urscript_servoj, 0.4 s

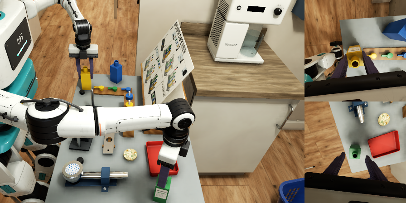R joints 96 30 -101 40 -81 89 -146, 626 -346 970, 0 0 -100, 41 91 0, 72. L joints 89 71 -101 137 81 -82 -20, 304 263 898, -1 0 -100, 100 7 -1, 45. Torso joints 385. Base. Camera 481 -769 1638, 13 75 -65, 99 -8 10
servoj([1.6685, 0.5193, -1.7611, 0.7036, -1.4093, 1.5474, -2.5485]) # right
rq_move(111) # right
servoj([1.5487, 1.2354, -1.7693, 2.3869, 1.4121, -1.4297, -0.3419]) # left
rq_move(165) # left
set_torso([0.385])
set_base([0.000, 0.000, 0.0000])

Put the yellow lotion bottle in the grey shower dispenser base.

servoj([1.6670, 0.5186, -1.7610, 0.7014, -1.4091, 1.5464, -2.5499]) # right
servoj([1.7173, 1.1900, -1.6410, 2.4030, 1.6610, -1.5747, -0.1750]) # left
rq_move(184) # left
set_base([0.000, 0.000, -0.0001])
